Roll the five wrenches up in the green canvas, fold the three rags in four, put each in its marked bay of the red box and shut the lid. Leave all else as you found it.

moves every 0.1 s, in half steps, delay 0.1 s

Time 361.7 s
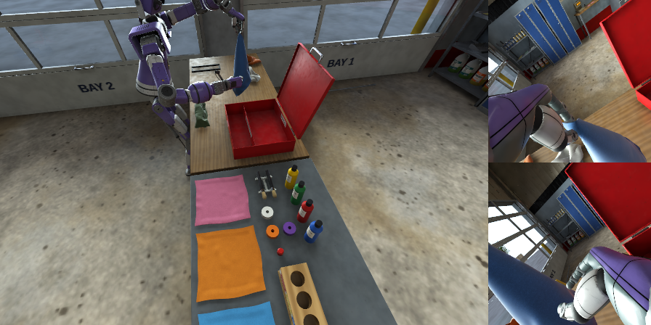C550 R486666576503524597600500497015t515526624i515568626m506543574r490540566e395649494 L491614611500600500402500482000t516458623i521448624m506455563r490457556e427588667

hold
hold
hold
hold
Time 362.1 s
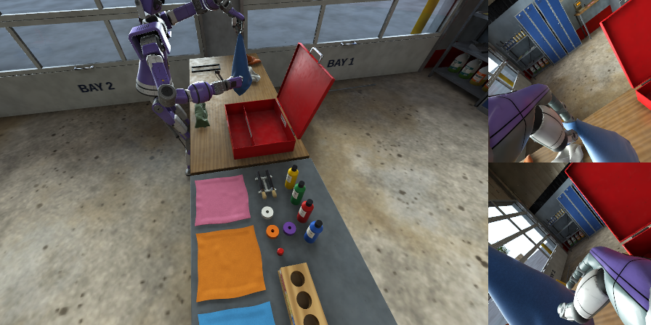C550 R486666576503524597600500497015t515526624i515568626m506543574r490540566e395649494 L491614611500600500402500482000t516458623i521448624m506455563r490457556e427588667

hold
hold
hold
hold
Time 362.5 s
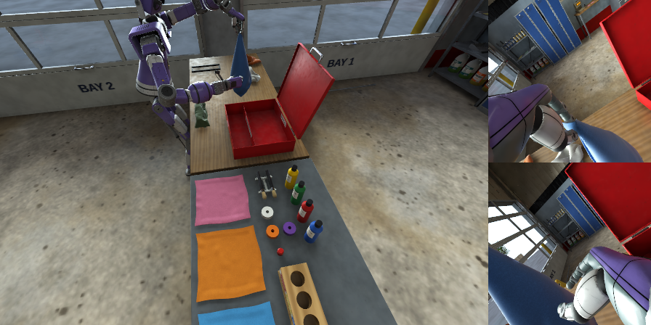C550 R486666576503524597600500497015t515526624i515568626m506543574r490540566e395649494 L491614611500600500402500482000t516458623i521448624m506455563r490457556e427588667

hold
hold
hold
hold
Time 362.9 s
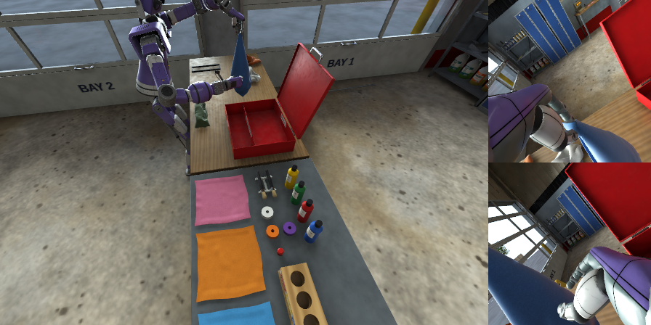C550 R486666576503524597600500497015t515526624i515568626m506543574r490540566e395649494 L491614611500600500402500482000t516458623i521448624m506455563r490457556e427588667

hold
hold
hold
hold
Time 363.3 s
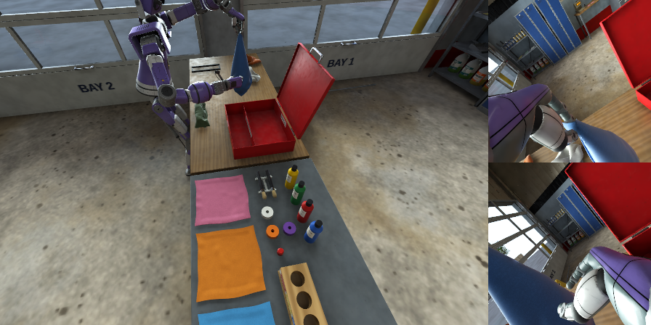C550 R486666576503524597600500497015t515526624i515568626m506543574r490540566e395649494 L491614611500600500402500482000t516458623i521448624m506455563r490457556e427588667

hold
hold
hold
hold
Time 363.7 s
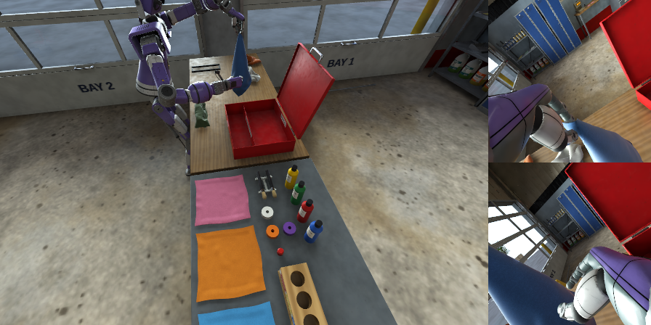C550 R486666576503524597600500497015t515526624i515568626m506543574r490540566e395649494 L491614611500600500402500482000t516458623i521448624m506455563r490457556e427588667

hold
hold
hold
hold
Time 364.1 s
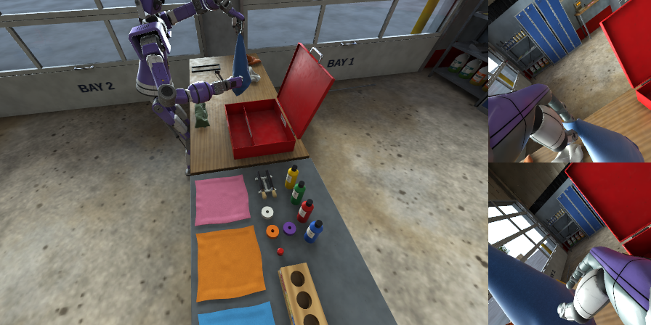C550 R486666576503524597600500497015t515526624i515568626m506543574r490540566e395649494 L491614611500600500402500482000t516458623i521448624m506455563r490457556e427588667

hold
hold
hold
hold
